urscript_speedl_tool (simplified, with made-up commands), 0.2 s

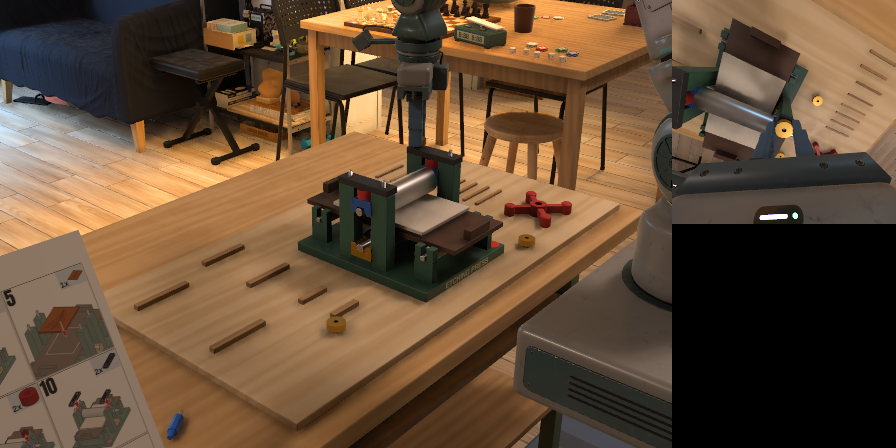R 119 441 1265, 1 100 0, 21 0 98, 23. Base. Camera 615, -1 42 91, 100 2 0

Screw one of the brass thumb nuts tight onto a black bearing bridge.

speedl(in_tool([-0.002, -0.002, 0.000, 0.02, -0.01, -0.01]), a=5)
rq_move(175)
set_base([0.000, 0.000, 0.00])
